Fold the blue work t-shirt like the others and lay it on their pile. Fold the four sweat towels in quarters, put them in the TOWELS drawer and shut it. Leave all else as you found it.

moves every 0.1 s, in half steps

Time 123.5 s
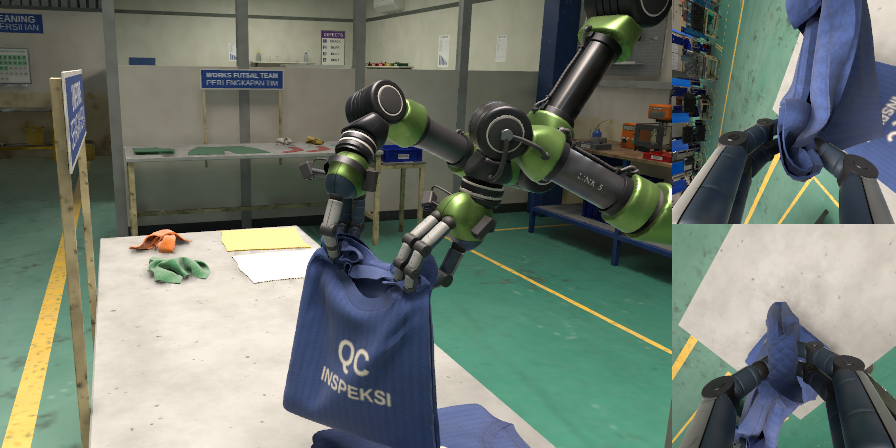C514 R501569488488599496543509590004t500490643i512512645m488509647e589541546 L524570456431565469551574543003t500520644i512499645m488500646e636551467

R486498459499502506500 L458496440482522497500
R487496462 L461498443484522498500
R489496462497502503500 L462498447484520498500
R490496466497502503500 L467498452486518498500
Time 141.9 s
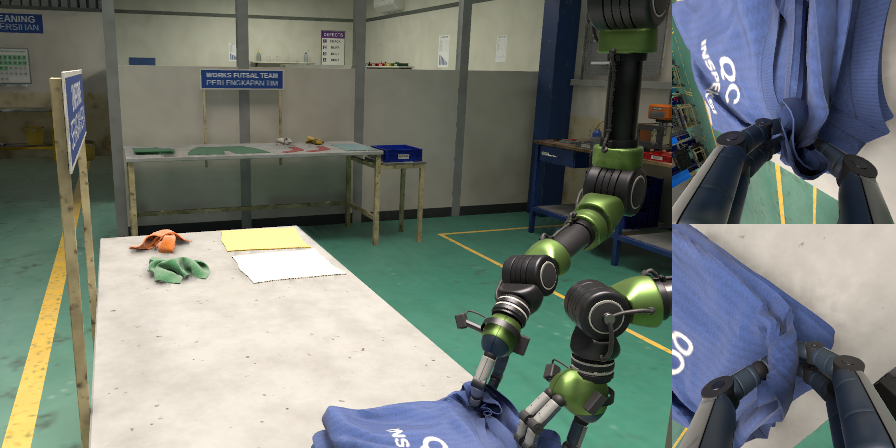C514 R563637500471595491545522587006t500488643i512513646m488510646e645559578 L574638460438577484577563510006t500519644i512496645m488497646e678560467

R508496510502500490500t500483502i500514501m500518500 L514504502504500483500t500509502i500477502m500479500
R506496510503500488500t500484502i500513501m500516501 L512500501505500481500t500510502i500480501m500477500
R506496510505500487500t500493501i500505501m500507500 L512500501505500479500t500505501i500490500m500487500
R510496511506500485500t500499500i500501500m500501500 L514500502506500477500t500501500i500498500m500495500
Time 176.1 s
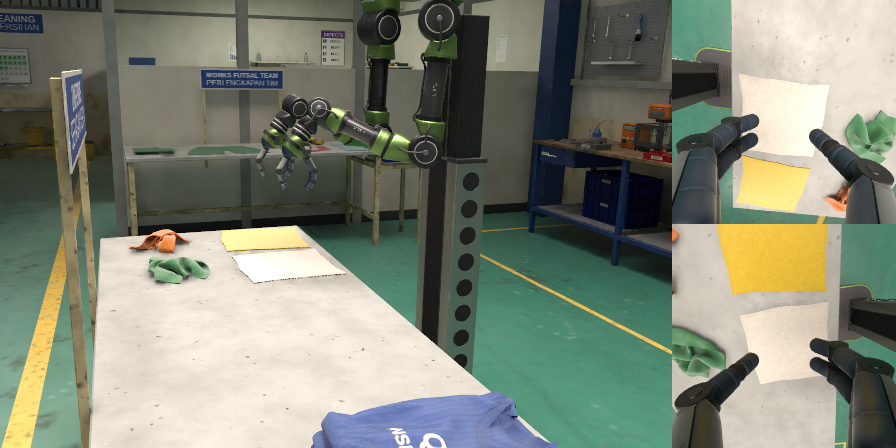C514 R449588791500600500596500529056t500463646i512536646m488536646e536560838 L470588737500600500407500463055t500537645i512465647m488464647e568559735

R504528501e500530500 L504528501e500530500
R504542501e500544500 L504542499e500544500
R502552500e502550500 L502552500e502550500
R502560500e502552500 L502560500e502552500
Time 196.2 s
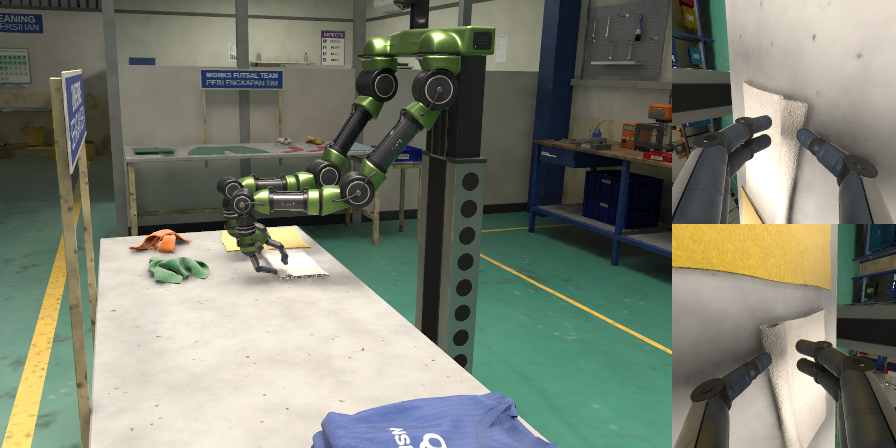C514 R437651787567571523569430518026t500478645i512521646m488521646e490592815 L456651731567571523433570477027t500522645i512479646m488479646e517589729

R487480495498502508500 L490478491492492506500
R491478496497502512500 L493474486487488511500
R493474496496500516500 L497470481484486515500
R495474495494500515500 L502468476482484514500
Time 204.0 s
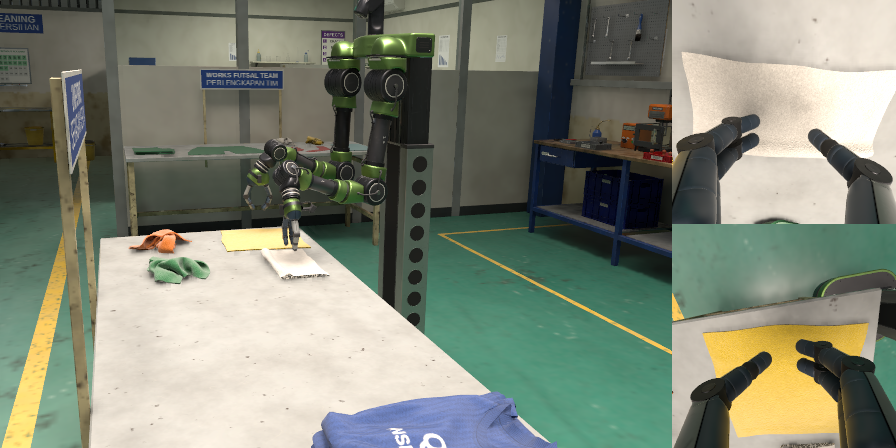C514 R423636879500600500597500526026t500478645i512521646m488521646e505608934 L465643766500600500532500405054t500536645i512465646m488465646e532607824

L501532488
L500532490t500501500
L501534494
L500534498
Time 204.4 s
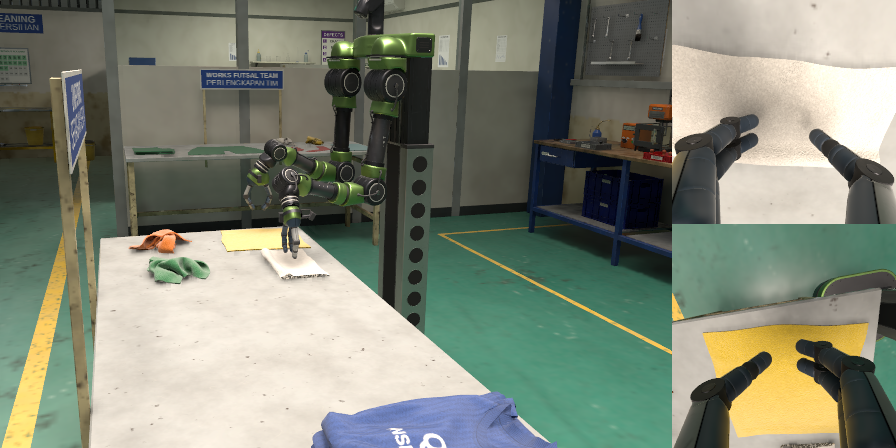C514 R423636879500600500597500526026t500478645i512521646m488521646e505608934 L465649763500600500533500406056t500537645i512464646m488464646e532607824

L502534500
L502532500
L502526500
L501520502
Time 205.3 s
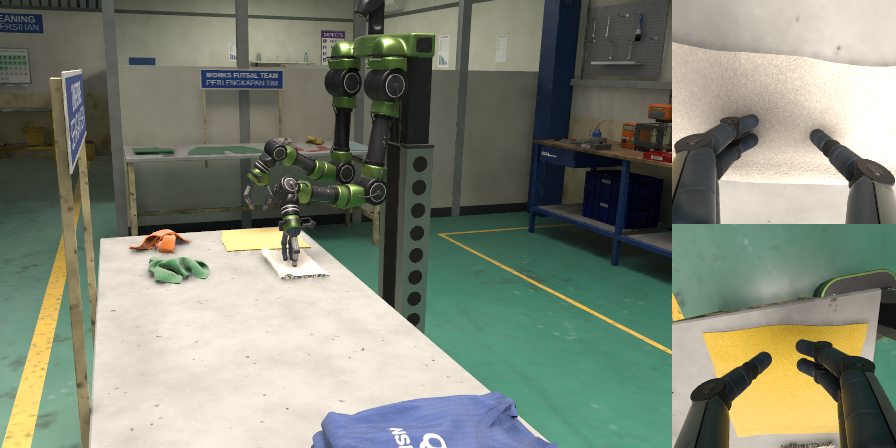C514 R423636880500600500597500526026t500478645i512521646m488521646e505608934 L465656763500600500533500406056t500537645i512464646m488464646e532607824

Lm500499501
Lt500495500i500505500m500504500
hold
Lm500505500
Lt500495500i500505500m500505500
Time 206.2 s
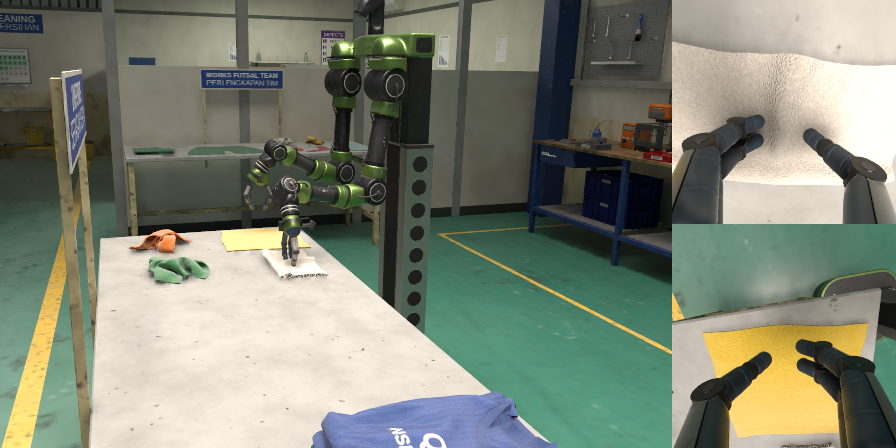C514 R423636880500600500597500526026t500478645i512521646m488521646e505608934 L464656763500600500533500406042t500529645i512471646m488471646e532607824

Lt500496500i500504500m500504500
Lt500496500i500504500m500504500
Lt500496500i500504500
Lt500496500i500504500m500504500
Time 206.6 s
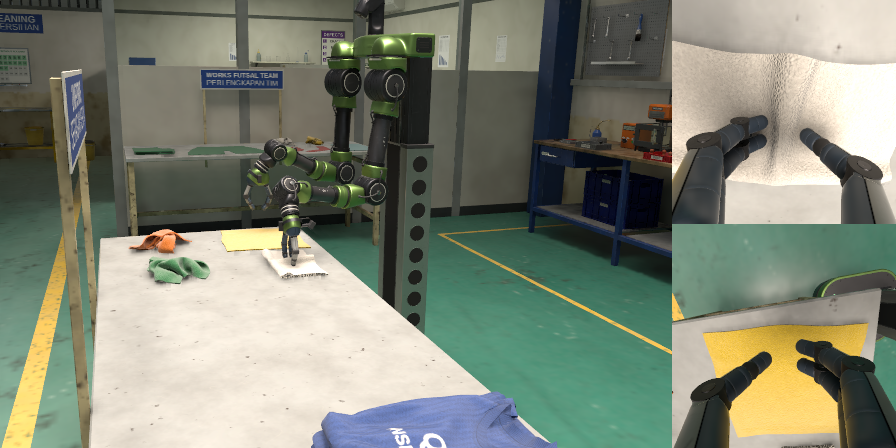C514 R423636880500600500597500526026t500478645i512521646m488521646e505608934 L464656763500600500533500406034t500526645i512475646m488474646e532607824

Lt500496501i500504501m500504501
Lt500496501i500504501
Lt500496500i500504500m500504500
Lt500494500i500505500m500505500
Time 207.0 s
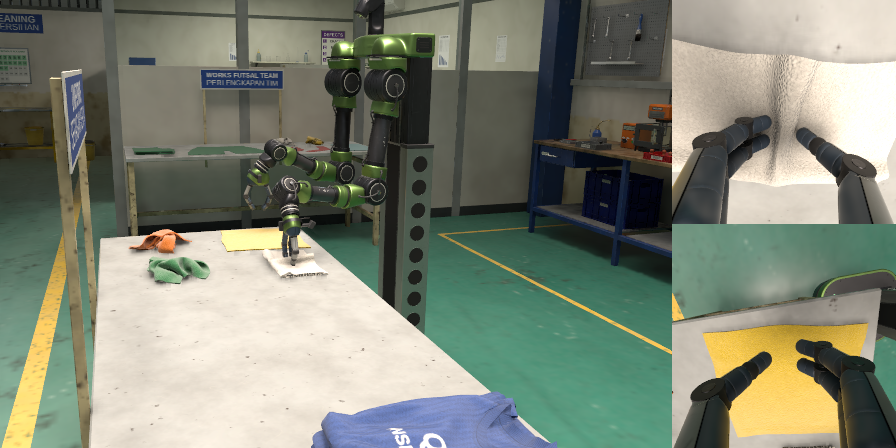C514 R423636880500600500597500526026t500478645i512521646m488521646e505608934 L464656763500600500533500406027t500522646i512479647m488478646e532607824

Lt500494500i500505500m500505500
Li500505500
Lt500495500i500505500m500504500
Lt500494500i500505500m500504500
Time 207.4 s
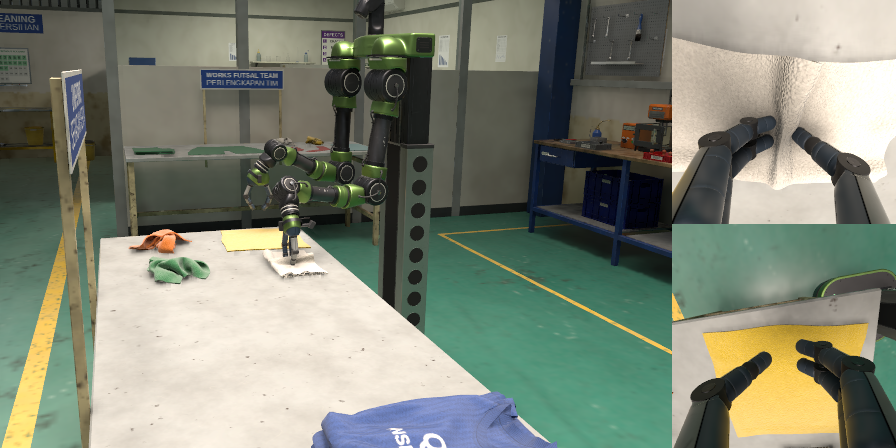C514 R423636880500600500597500526026t500478645i512521646m488521646e505608934 L464656763500600500533500406017t500517646i512483646m488482646e532607824

Li500505500m500504500
Lt500494499i500505500m500504500
Lt500499499i500505500m500504500
Li500505500m500504500
Li500505500m500504501
Lt500499500i500506500m500504500
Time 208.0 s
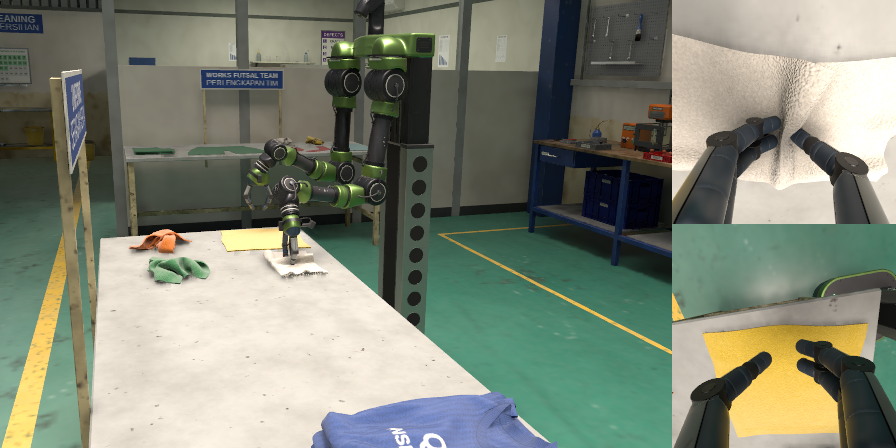C514 R423636880500600500597500526026t500478645i512521646m488521646e505608934 L464656763500600500533500406011t500515646i512488647m488487647e532607824

Lt500499500i500506500m500505500
Lt500499500i500503500m500505500
Li500500499m500505500
Li500500499m500506499
Lt500489496i500509497m500507497
Lt500480490i500517493m500514493
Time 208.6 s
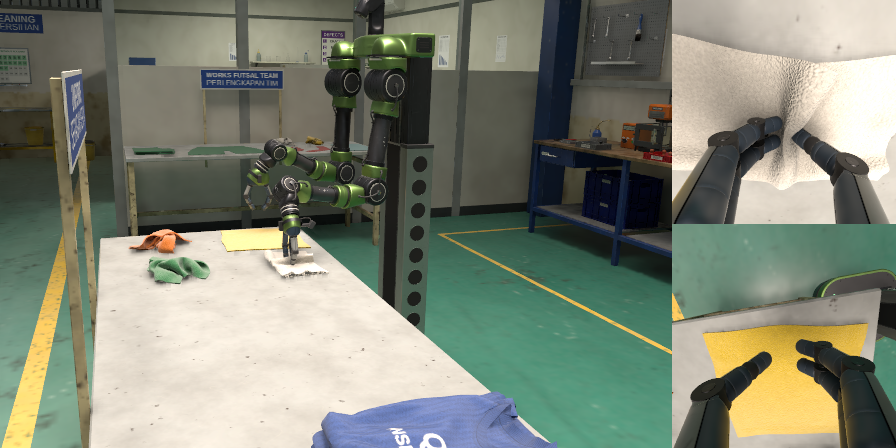C514 R423636880500600500597500526026t500478645i512521646m488521646e505608934 L464656763500600500533500406009t500516646i512490647m488490647e532607824

Lt500473485i500523489m500520490
Li500521490
Lt500475487
hold
hold
Lm500517492
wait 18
L504496501
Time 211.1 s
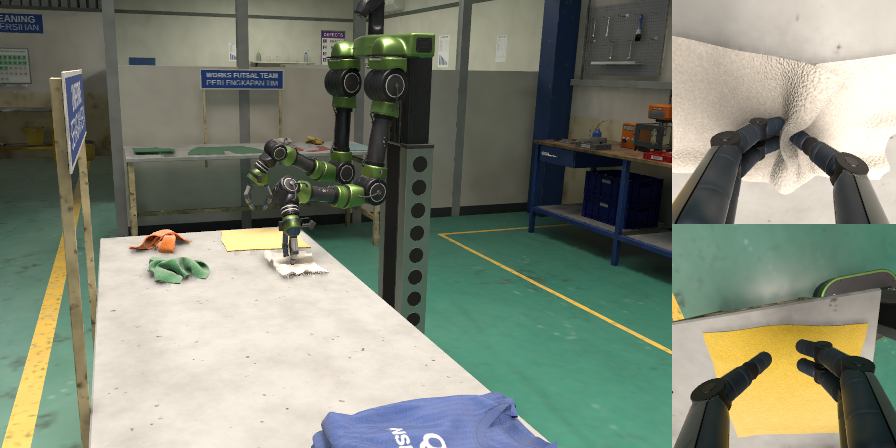C514 R423636880500600500597500526026t500478645i512521646m488521646e505608934 L464656763500600500533500406005t500514644i512492646m488492645e532607824

L504484501
L504466501
L502450500
L501438502
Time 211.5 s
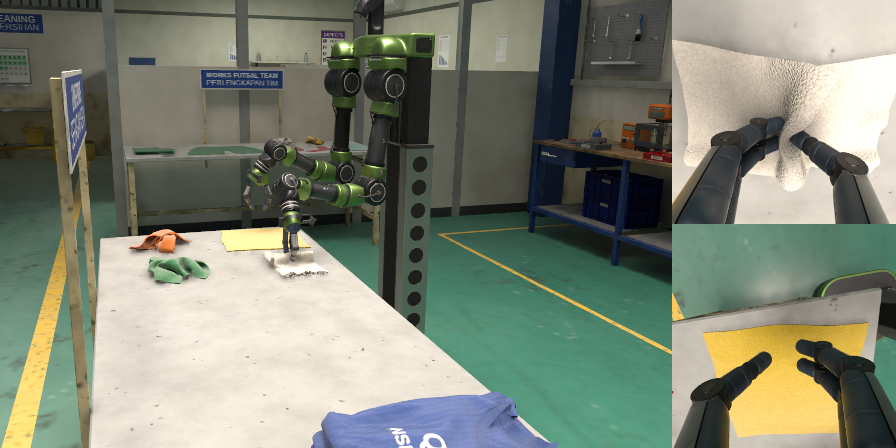C514 R423636879500600500597500526026t500478645i512521646m488521646e505608934 L465651763500600500533500406005t500513644i512492646m488492645e532607824

L501432502
L502428500
L502428500
L502428499506502501500
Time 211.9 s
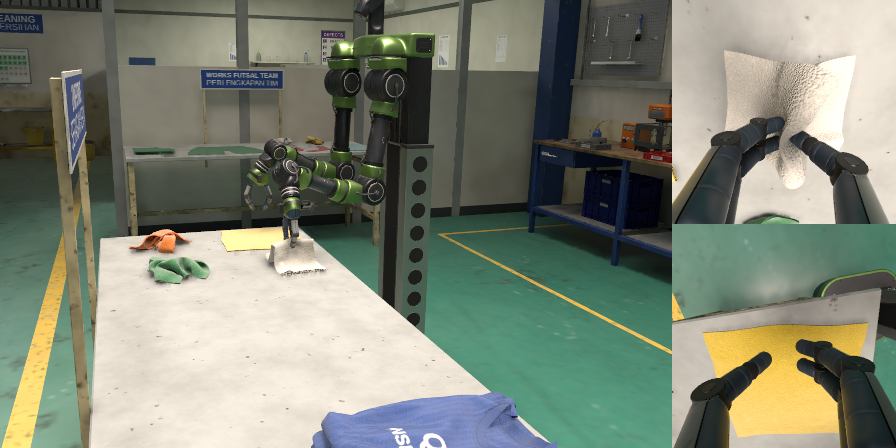C514 R423636879500600500597500526026t500478645i512521646m488521646e505608934 L465640763500600500533500406005t500513644i512492646m488492645e530607823

L503428497511502505500
L506428493517504506500
L506428491517504506500
L508432492517504506500
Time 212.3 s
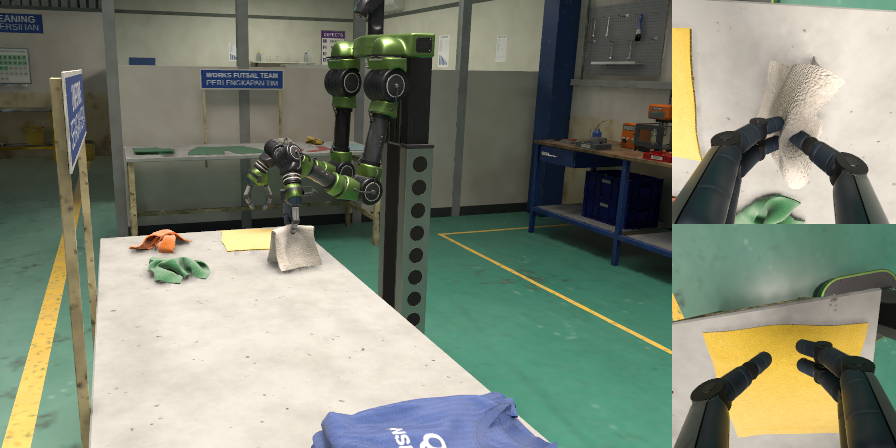C514 R423636879500600500597500526026t500478645i512521646m488521646e505608934 L465627762497600508531509405004t500513644i512492646m488492645e526606819

L508438492515504506500
L508450494513504505500
L505460495512504503500
L504476499
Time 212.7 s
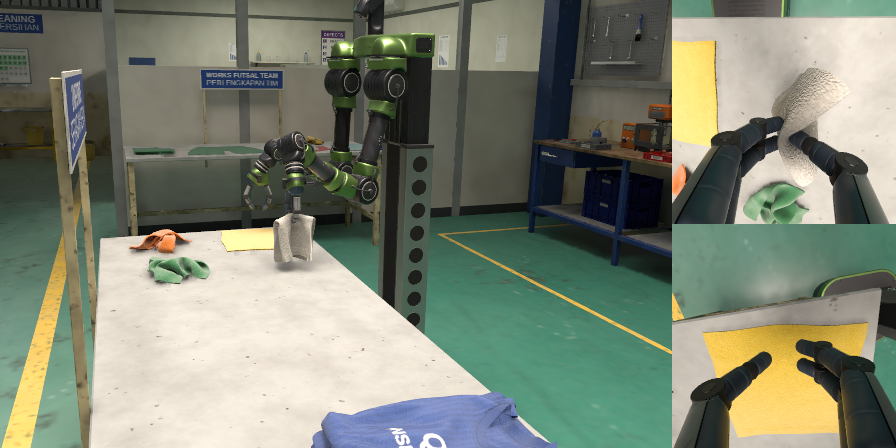C514 R423636879500600500597500526026t500478645i512521646m488521646e505608934 L466618761494598517529518406004t500513644i512492647m488492645e523604815

hold
L504496501
hold
hold
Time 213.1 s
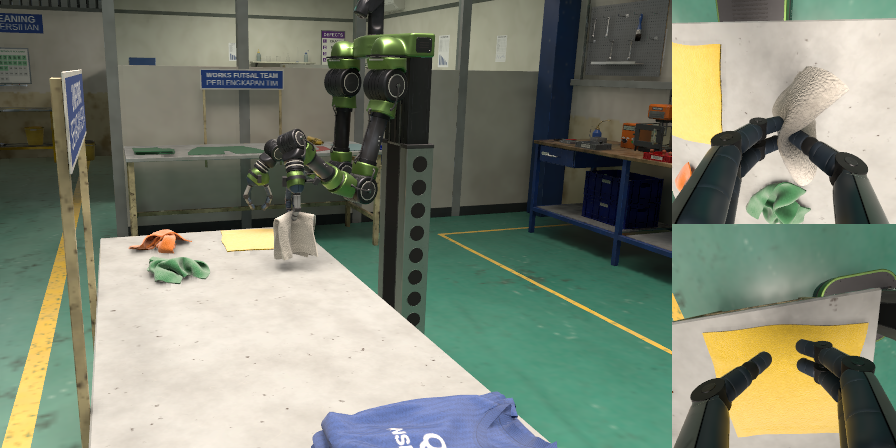C514 R423636879500600500597500526026t500478645i512521646m488521646e505608934 L466617761494598518528519406004t500513644i512492647m488492645e522604814

hold
hold
L500498502
hold
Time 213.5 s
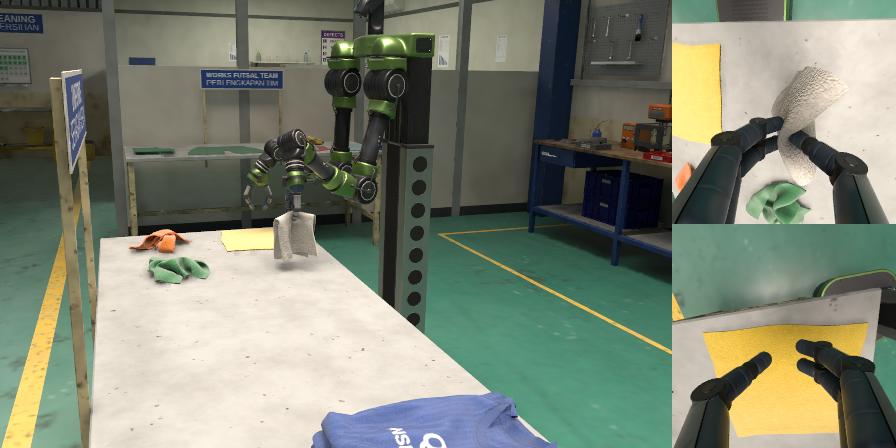C514 R423636879500600500597500526026t500478645i512521646m488521646e505608934 L466617761494598518528519406004t500513644i512492647m488492645e522604814

hold
hold
hold
hold
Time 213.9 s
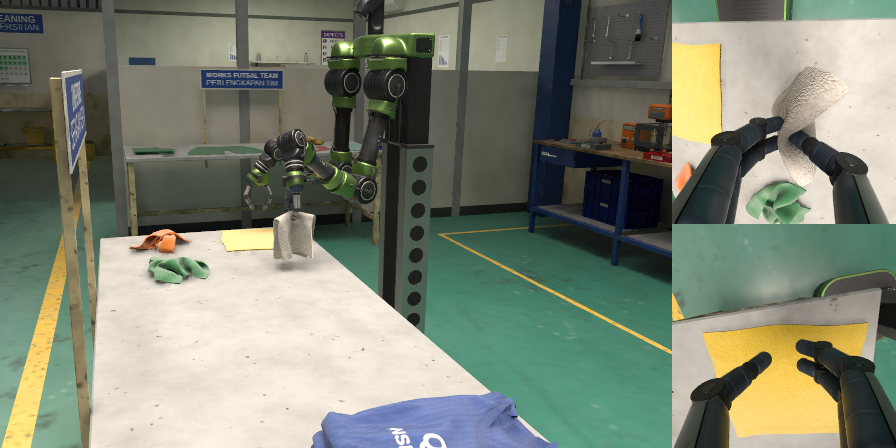C514 R423636879500600500597500526026t500478645i512521646m488521646e505608934 L466617761494598518528519406004t500513644i512492647m488492645e522604814

hold
hold
hold
hold
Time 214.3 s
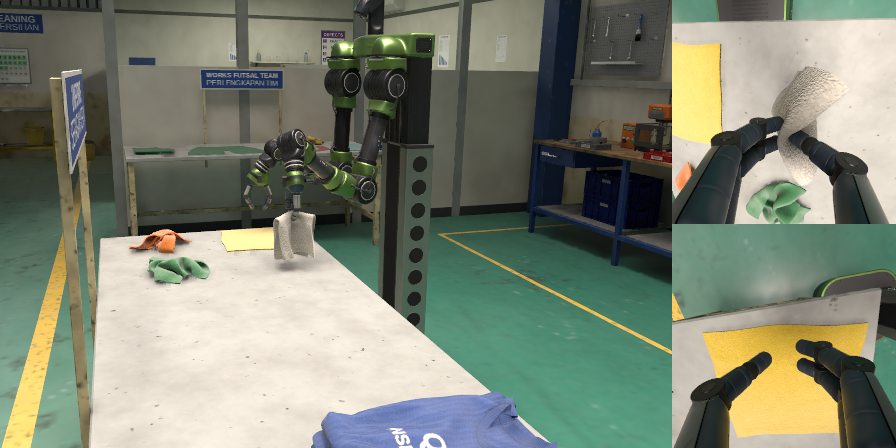C514 R423636879500600500597500526026t500478645i512521646m488521646e505608934 L466617761494598518528519406004t500513644i512492647m488492645e522604814

hold
hold
hold
hold
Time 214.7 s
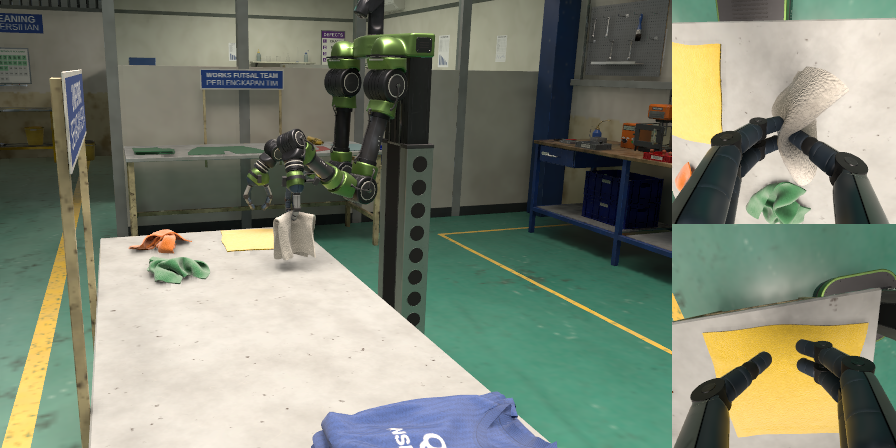C514 R423636879500600500597500526026t500478645i512521646m488521646e505608934 L466617761494598518528519406004t500513644i512492647m488492645e522604814

hold
hold
hold
hold
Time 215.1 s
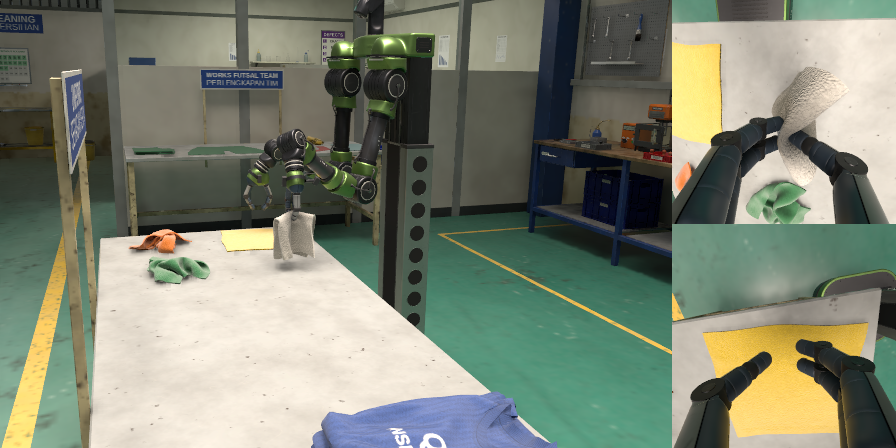C514 R423636879500600500597500526026t500478645i512521646m488521646e505608934 L466617761494598518528519406004t500513644i512492647m488492645e522604814

hold
L505498495498500500500
L509498488
L514496479496500499500
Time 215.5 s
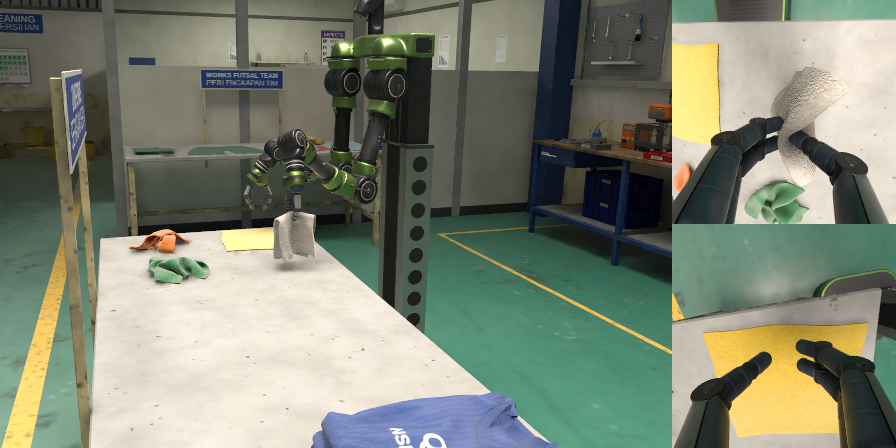C514 R423636879500600500597500526026t500478645i512521646m488521646e505608934 L467617760494598517528518406004t500513644i512492647m488492645e522604813

L515496475496500499500
L516496471494500499500
L516498469494500499500
L517496465492500498500
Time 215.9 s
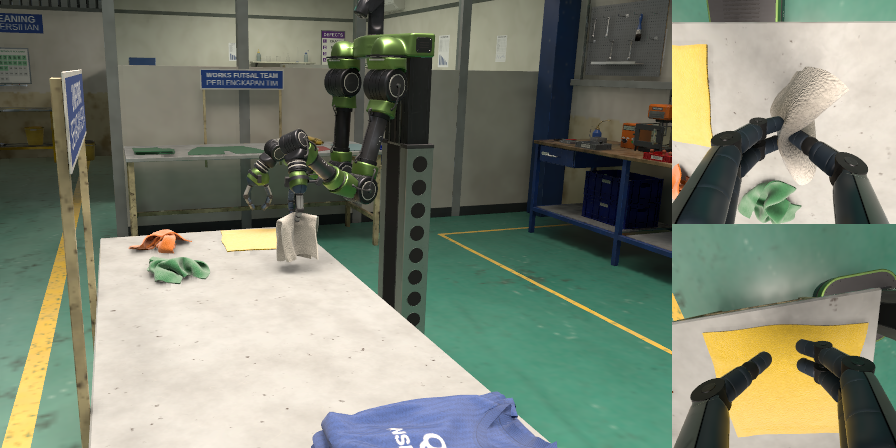C514 R423636879500600500597500526026t500478645i512521646m488521646e505608934 L469617754495599515528515405004t500513644i512492647m488492645e522604812

L519496464492500498500
L521496458492500498500
L524498454492500498500
L524498452490500498500
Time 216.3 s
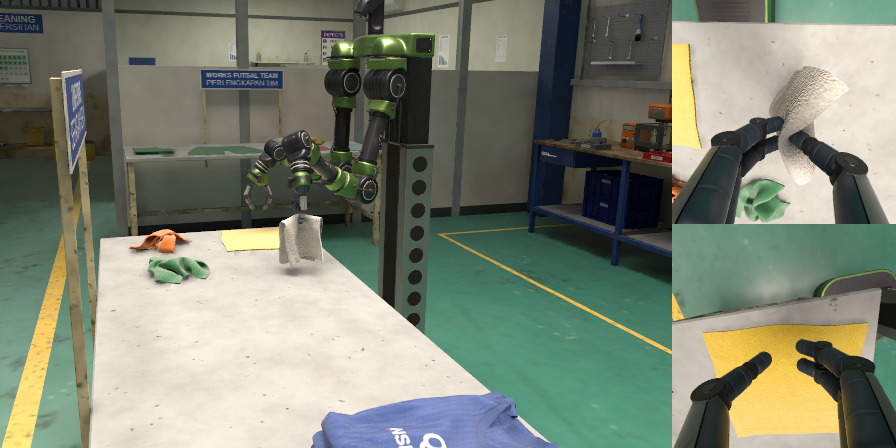C514 R423636879500600500597500526026t500478645i512521646m488521646e505608934 L473616746496599510529511405004t500513644i512492647m488492645e522603810

L527498449490500498500
L528496445490500498500
L531496442488500497500
L532496438489500495500
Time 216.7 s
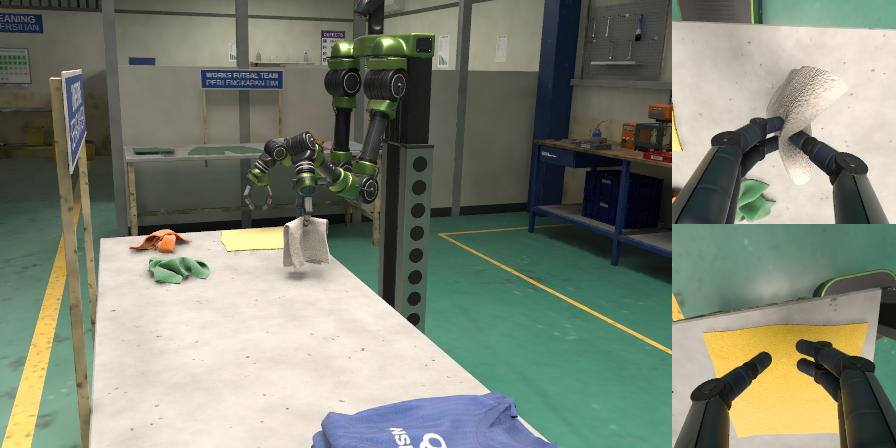C514 R423636879500600500597500526026t500478645i512521646m488521646e505608934 L478616736498600505529505404004t500513644i512492647m488492645e523603807

L532498436489500495500
L535498433489500495500
L536498431488500497500
L538498429488500497500
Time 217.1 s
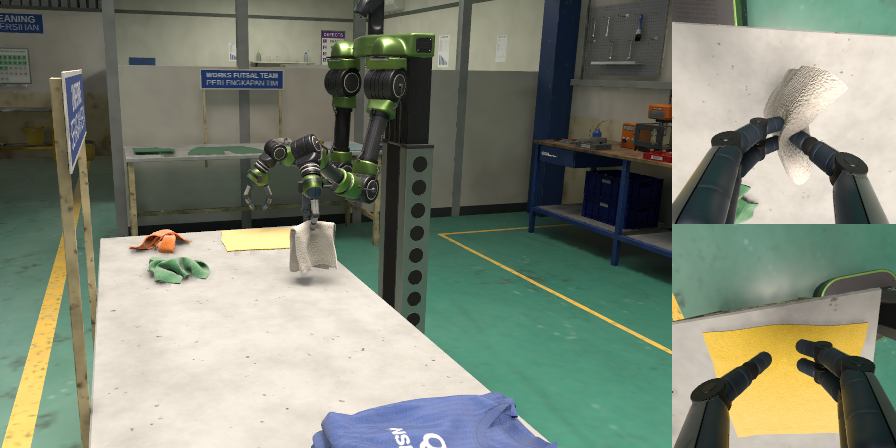C514 R423636879500600500597500526026t500478645i512521646m488521646e505608934 L483616724500600499529499404004t500513644i512492646m488492645e523602803

L538498429490500498500
L538500429490500498500
L538500429490500498500
L538500429490500498500
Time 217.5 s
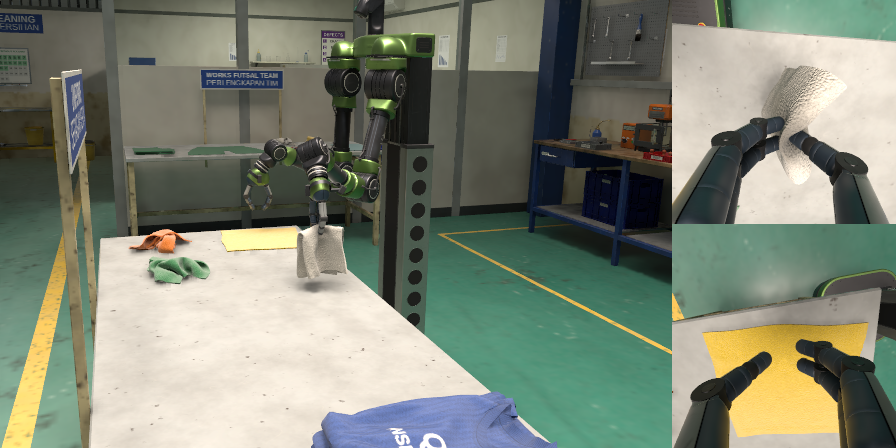C514 R423636879500600500597500526026t500478645i512521646m488521646e505608934 L490617711502600494529494404004t500513644i512492646m488492645e524600798

L538500429490500498500
L538500429490500498500
L536502431490500498500
L535502435490500498500
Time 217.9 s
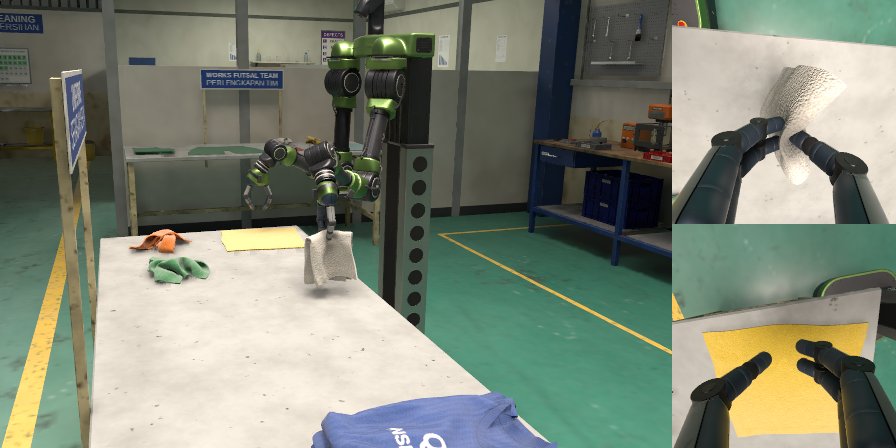C514 R423636879500600500597500526026t500478645i512521646m488521646e505608934 L496617698503599490529489405004t500513644i512492646m488492645e524598793

L533502434490500498500
L533504432488500497500
L534506430486500497500
L533508432485500494500
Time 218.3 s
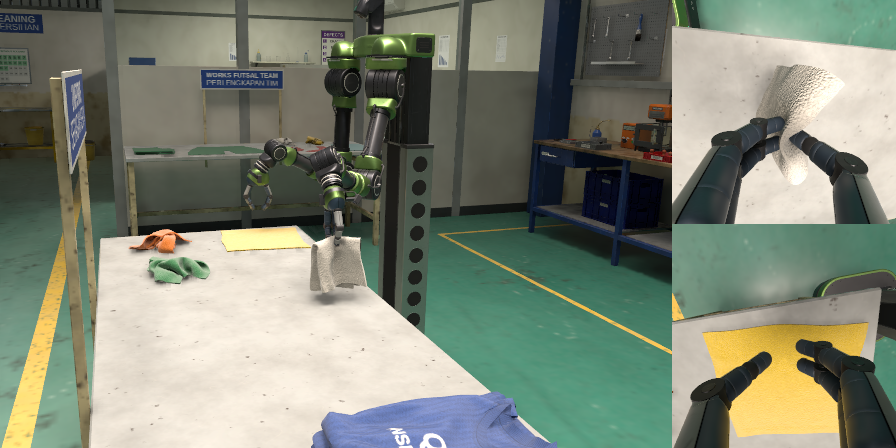C514 R423636879500600500597500526026t500478645i512521646m488521646e505608934 L502619686505599484528483406004t500513645i512492646m488493645e525595788

L530508437485500494500
L521506458
hold
hold
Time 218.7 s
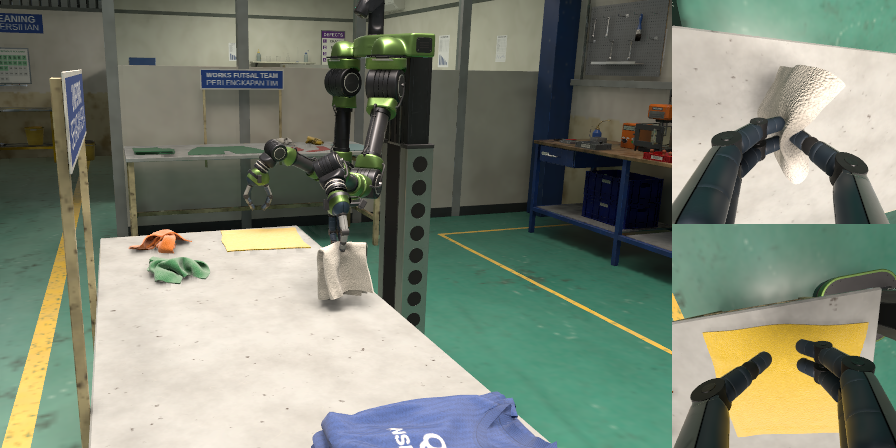C514 R423636879500600500597500526026t500478645i512521646m488521646e505608934 L505620679508597479528478407004t500513645i512492646m488493645e526594784

hold
hold
hold
hold
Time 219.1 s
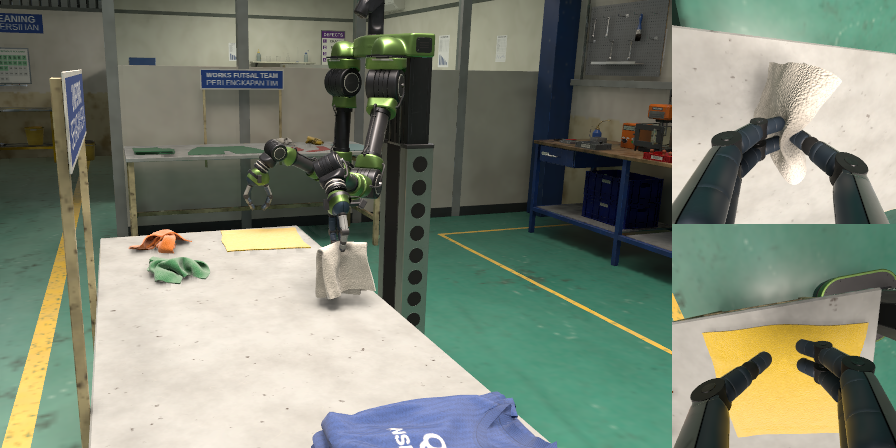C514 R423636879500600500597500526026t500478645i512521646m488521646e505608934 L505620679508597479528477407004t500514645i512492646m488493645e526594785

L500496502
hold
hold
hold
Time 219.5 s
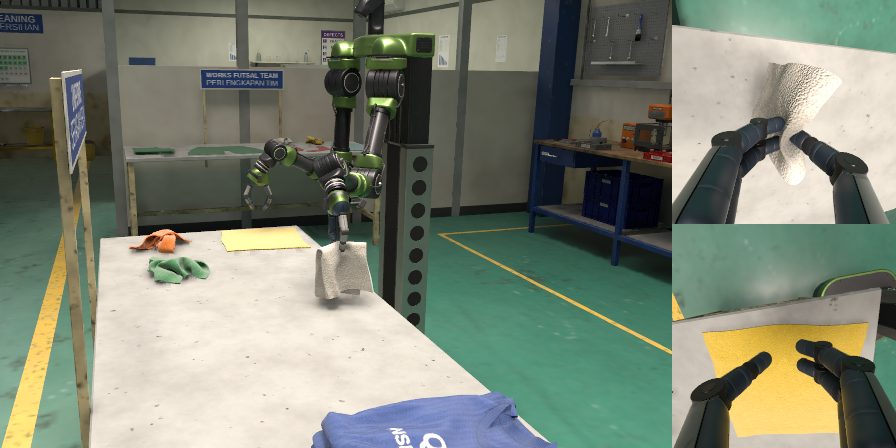C514 R423636879500600500597500526026t500478645i512521646m488521646e505608934 L505620679508597479528477407004t500514645i512492646m488493645e526594784

L503504497494500499500
L506510493490500498500
L504520501486500497500
L499524514486500497500
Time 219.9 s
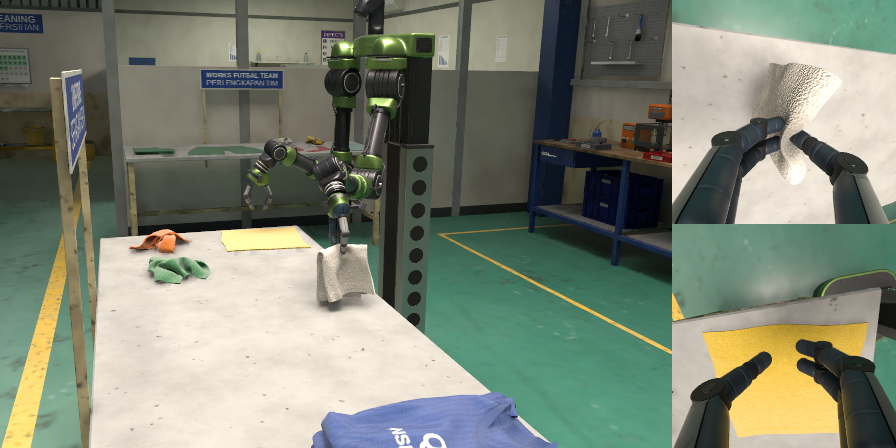C514 R423636879500600500597500526026t500478645i512521646m488521646e505608934 L505622678509596474528472408004t500514645i512493646m488493645e526595786

L493530527486500497500
L489530534487500495500
L488532538487500495500
L488532540487500495500
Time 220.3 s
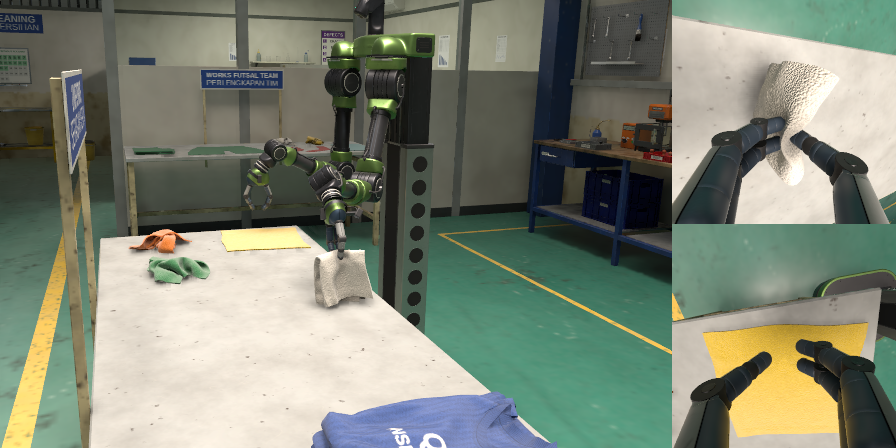C514 R423636879500600500597500526026t500478645i512521646m488521646e505608934 L503628683512594467527465410004t500514645i512493646m488493645e527599794

L487530542486500497500
L487530544486500497500
L486532546488500497500
L486532546489500495500
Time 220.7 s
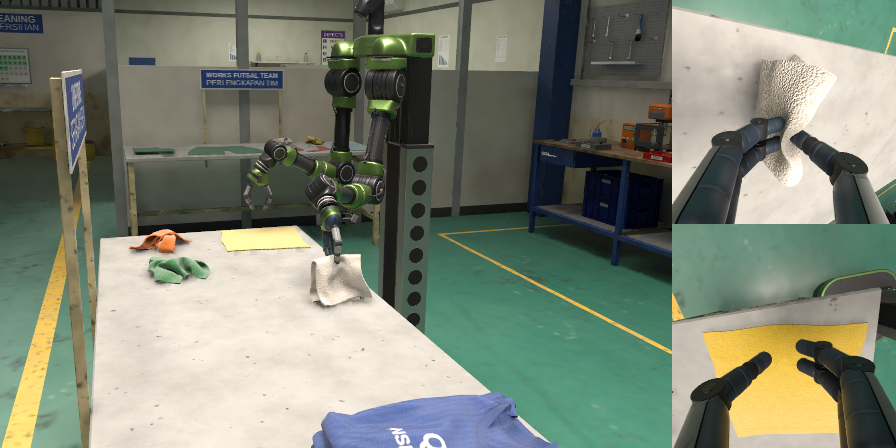C514 R423636879500600500597500526026t500478645i512521646m488521646e505608934 L501633690513591460526458413004t500514645i512493646m488493645e529602802

L486532546489500495500
L486532546489500495500
L486534546490500498500
L486534546490500498500
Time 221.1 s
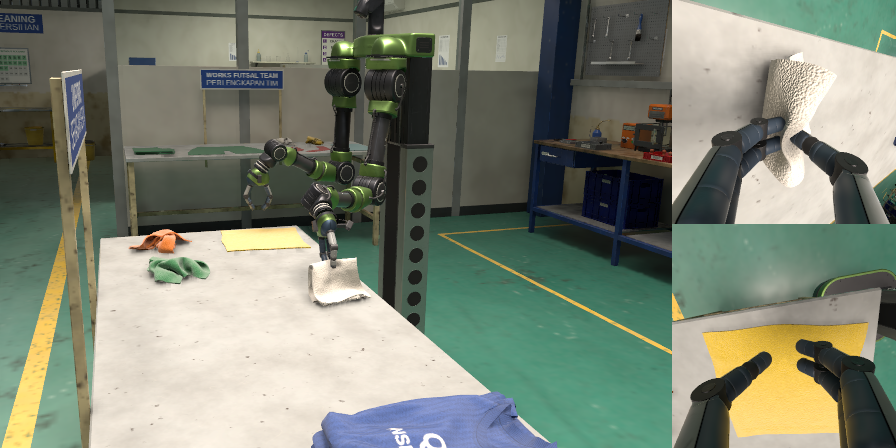C514 R423636879500600500597500526026t500478645i512521646m488521646e505608934 L498639697515588454525452416004t500514645i512493646m488493644e531605810

L487532544490500498500
L487532544490500498500
L487530542490500498500
L488530540490500498500
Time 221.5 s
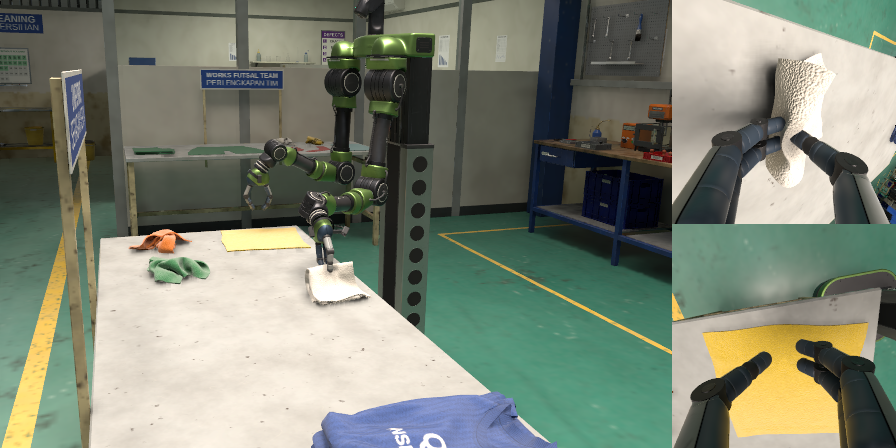C514 R423636879500600500597500526026t500478645i512521646m488521646e505608934 L496645705517585450524447419004t500514645i512493646m488493644e533606816

L489526536493500496500
L489524534495500497500
L490520531494500499500
L492520531
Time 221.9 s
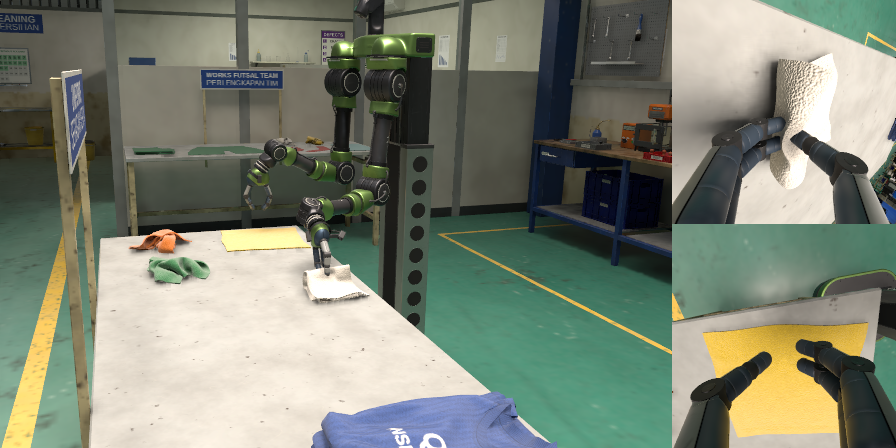C514 R423636879500600500597500526026t500478645i512521646m488521646e505608934 L494650710518582447524444421004t500514645i512493646m488493644e534607820

L493516527496500499500
L494516525496500499500
L494514523496500499500
L495512521496500499500
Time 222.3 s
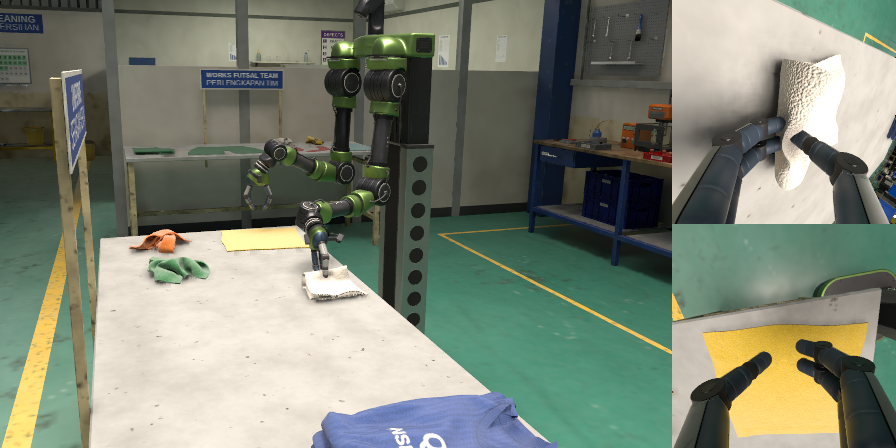C514 R423636879500600500597500526026t500478645i512521646m488521646e505608934 L493652714519581445523442422004t500514645i512493646m488493644e536607822

L496510517496500499500
L496510516
L496508516496500499500
L497506514
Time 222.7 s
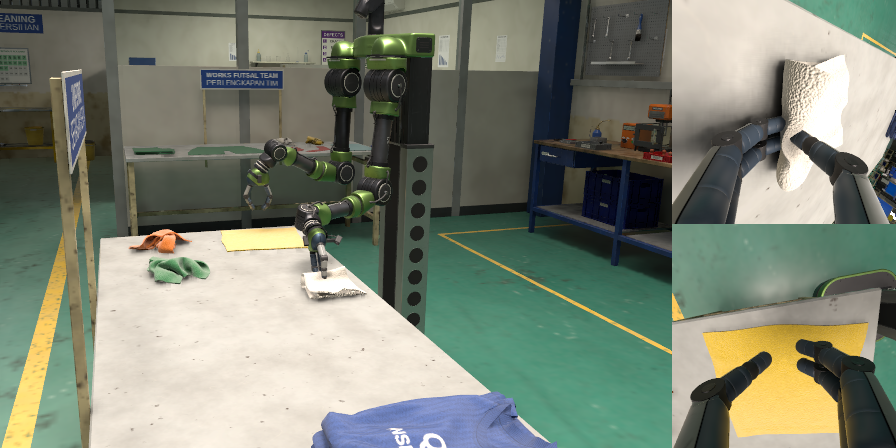C514 R423636879500600500597500526026t500478645i512521646m488521646e505608934 L492654717519580443523440423004t500514645i512493646m488493644e536608823

L498504510
hold
L501500502
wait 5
L502500500
hold
hold
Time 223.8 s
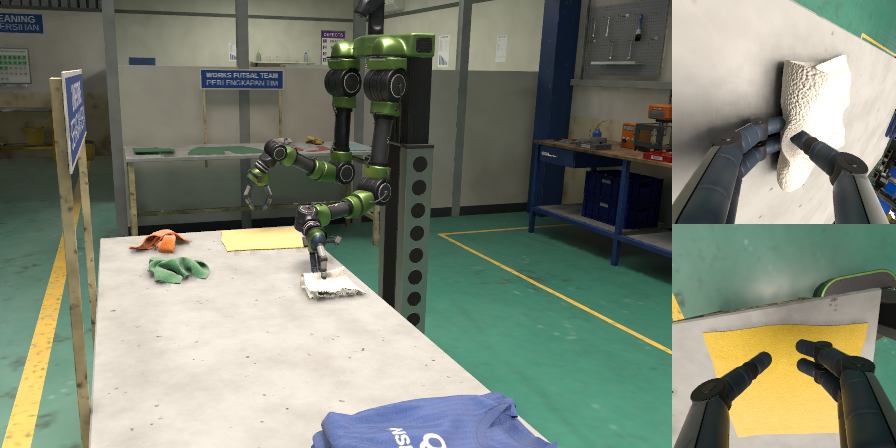C514 R423636879500600500597500526026t500478645i512521646m488521646e505608934 L492655717519580443523440423004t500514645i512493646m488493644e536608824

hold
L502496500t500478488i500517492m500513494
L502496499t500488494i500506496m500504498
L503494497t500500499i500493500m500493501
Lt500505501i500489501m500489502
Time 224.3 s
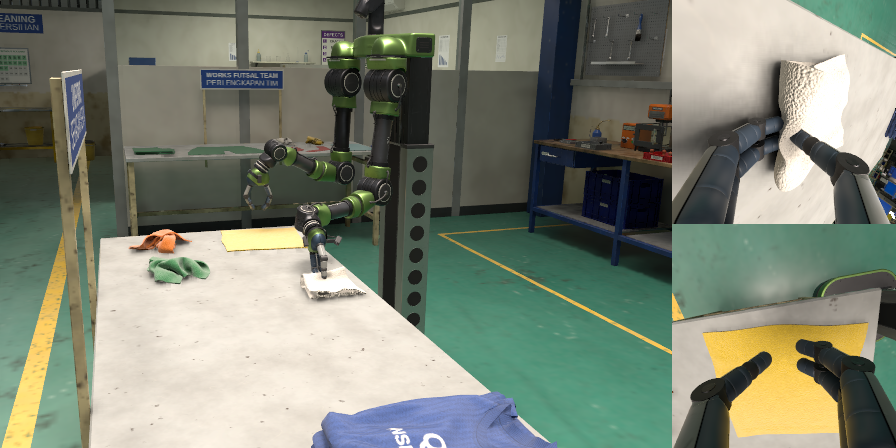C514 R423636879500600500597500526026t500478645i512521646m488521646e505608934 L492654717519580443523440423009t500515645i512489646m488489645e536608824

L503494497t500506501i500489501m500489502
L503494497i500491500m500491501
Li500497500m500497500
Lt500501500i500501500
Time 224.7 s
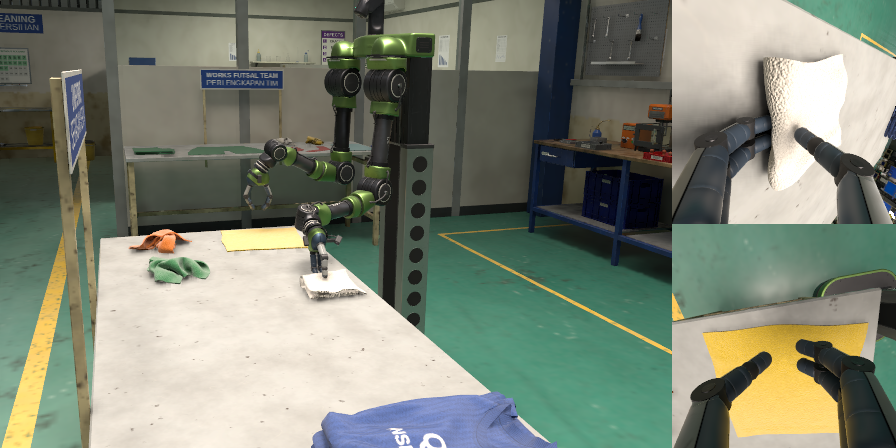C514 R423636879500600500597500526026t500478645i512521646m488521646e505608934 L492654716519580443523440423023t500520646i512480646m488480646e536608824

Lt500499500i500502500m500502500
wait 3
L501498502502500500500
L499498504504500501500
L499498506506500501500
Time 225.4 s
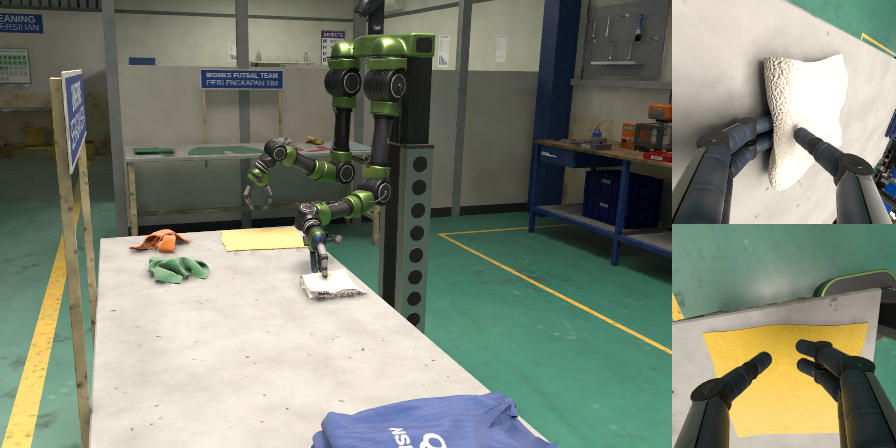C514 R423636879500600500597500526026t500478645i512521646m488521646e505608934 L492654716519580444523441423021t500519646i512482646m488482646e536608823

L498498508508500502500
L500498510508500502500
L499498512509500504500
L499498514511500505500
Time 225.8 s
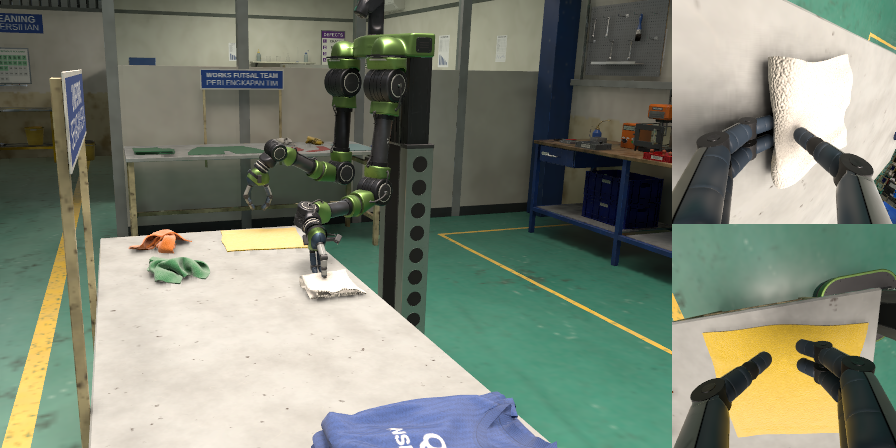C514 R423636879500600500597500526026t500478645i512521646m488521646e505608934 L491654718518583447524444420021t500519646i512482646m488482647e536608824

L496498516511500505500
L496496517513500505500
L495496519513500505500
L495496519515500506500
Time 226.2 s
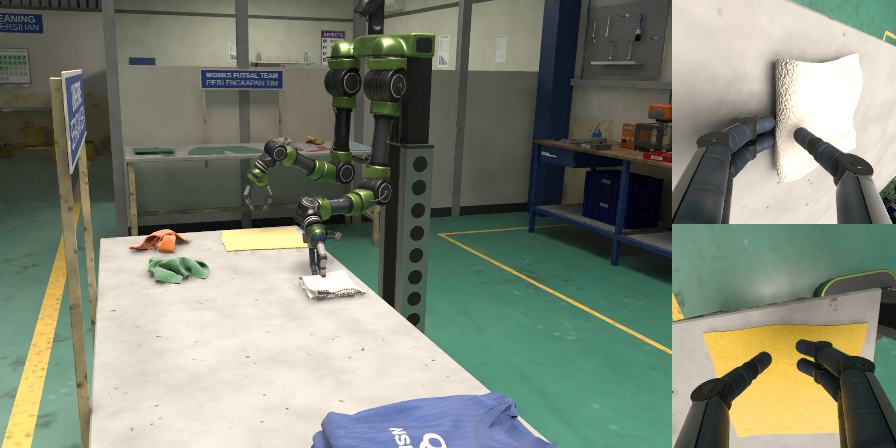C514 R423636879500600500597500526026t500478645i512521646m488521646e505608934 L490654720515587454525451416021t500519646i512482646m488482646e537608824

L495496519516500504500
L495496521516500504500
L495496521515500506500
L494494523515500506500
